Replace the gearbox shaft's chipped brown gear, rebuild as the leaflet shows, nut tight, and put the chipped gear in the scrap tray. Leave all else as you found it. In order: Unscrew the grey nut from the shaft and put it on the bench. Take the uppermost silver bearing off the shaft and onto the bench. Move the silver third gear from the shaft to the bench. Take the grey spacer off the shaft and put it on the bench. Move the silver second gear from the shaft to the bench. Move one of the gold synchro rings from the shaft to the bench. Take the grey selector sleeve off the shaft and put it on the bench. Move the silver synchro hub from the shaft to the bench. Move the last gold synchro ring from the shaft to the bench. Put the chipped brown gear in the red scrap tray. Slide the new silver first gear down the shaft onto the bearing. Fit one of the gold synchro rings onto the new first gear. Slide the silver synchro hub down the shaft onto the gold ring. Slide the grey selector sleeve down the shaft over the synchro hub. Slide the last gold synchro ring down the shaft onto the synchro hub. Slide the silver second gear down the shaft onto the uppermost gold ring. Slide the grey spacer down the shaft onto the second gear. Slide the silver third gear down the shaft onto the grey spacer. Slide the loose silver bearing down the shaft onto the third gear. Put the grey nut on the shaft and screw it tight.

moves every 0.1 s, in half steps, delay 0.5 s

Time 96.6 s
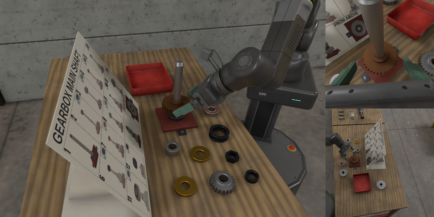C538 R513619409437571531544500590107e589511437

R503498501500500500460
R503498501500500500460
hold
R501498502500500500460
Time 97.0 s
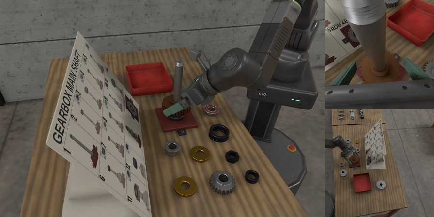C538 R509620411437571531544500590107e588511437

R501498502500500500490
R501498502500500500490
R501498502500500500490
hold
hold
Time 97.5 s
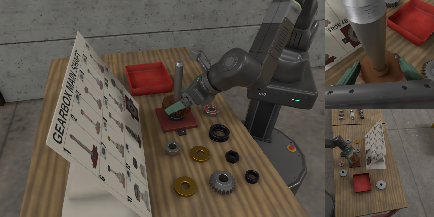C538 R509620411437571531544500590088e588511437

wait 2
R501474502
R501448502
R501422502499500503500
R503408501
R503404501
R503408501
R503412501
R503412501
